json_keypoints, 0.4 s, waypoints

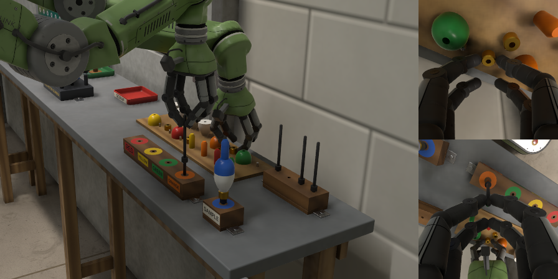R 450 -107 143, 0 0 -100, -50 87 0, 1, tips 18 -8 147, 18 9 147, -18 6 146, -18 -6 146. L 636 -7 21, 22 13 -97, -50 87 0, 18, tips 18 17 146, 18 -17 147, -18 -17 147, -18 17 147. Base. Camera -74 -1001 500, 50 79 -36, 85 -53 2
{"right": {"points": [450.0, -107.8, 263.3, 455.1, -116.5, 143.2, 444.5, -97.9, 143.3], "thumb": [18.4, -8.2, 146.7], "index": [18.4, 9.2, 146.8], "middle": [-18.4, 5.9, 145.8], "ring": [-18.4, -6.1, 145.8]}, "left": {"points": [609.3, -22.8, 136.8, 626.5, 9.7, 21.0, 645.5, -23.5, 20.9], "thumb": [18.4, 17.2, 146.5], "index": [18.4, -17.0, 147.0], "middle": [-18.4, -17.2, 146.7], "ring": [-18.4, 17.2, 146.9]}, "base": [0.0, 0.0, 0.000]}

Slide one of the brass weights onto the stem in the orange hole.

{"right": {"points": [449.2, -107.1, 259.4, 454.4, -115.3, 139.4, 444.3, -97.7, 139.5], "thumb": [18.4, -2.0, 144.2], "index": [18.4, -0.4, 142.9], "middle": [-18.4, -1.0, 143.0], "ring": [-18.4, 0.8, 143.0]}, "left": {"points": [608.6, -23.6, 134.5, 630.7, 0.9, 18.7, 640.7, -16.6, 18.7], "thumb": [18.4, 11.5, 144.8], "index": [18.4, -8.3, 144.2], "middle": [-18.4, -9.1, 143.8], "ring": [-18.4, 8.7, 144.0]}, "base": [0.0, -0.1, 0.000]}
